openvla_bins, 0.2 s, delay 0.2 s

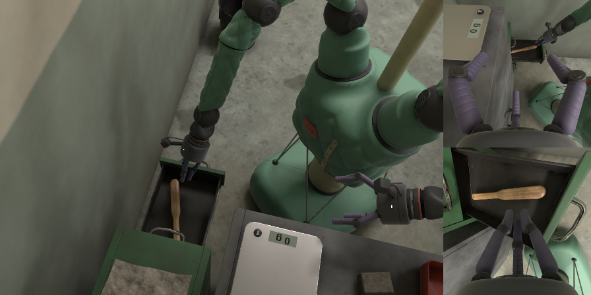R -120 94 1374, -31 78 54, -52 -61 59, 17. L 257 129 932, -87 9 49, -6 -100 8, 102. Camera 1794, 3 -48 -88

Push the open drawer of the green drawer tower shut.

134 117 148 103 135 134 16 128 128 128 128 128 128 255
